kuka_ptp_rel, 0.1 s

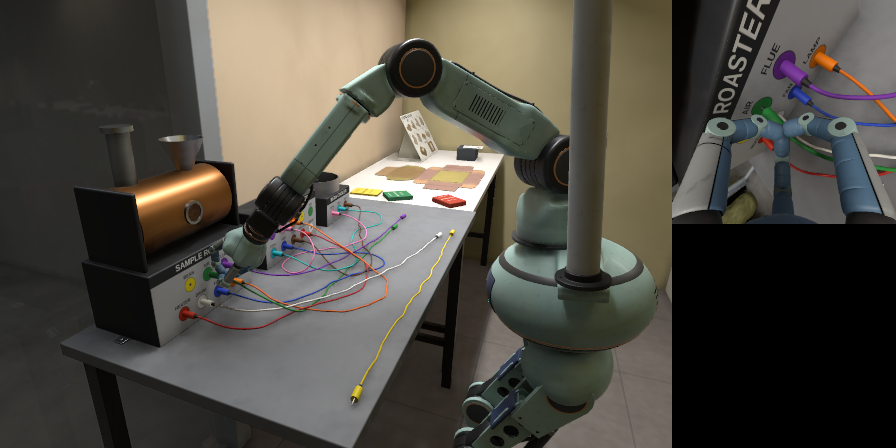R joints -36 48 85 102 -25 102, 609 342 96, 64 1 -77, -77 0 -64, 1, tips 0 -9 130, 8 2 133, -9 2 133. Torso joints 287. Base. Camera 4 1033 534, 40 -85 -34, -91 -42 -1

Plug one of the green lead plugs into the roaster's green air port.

PTP_REL {A1 0.26, A2 0.61, A3 -1.37, A4 1.60, A5 0.00, A6 -1.94}
GRIP(0.0)
SET_index({index_x -1.1, index_y 0.0, index_z -1.2})
SET_middle({middle_x 1.2, middle_y 0.0, middle_z 0.2})
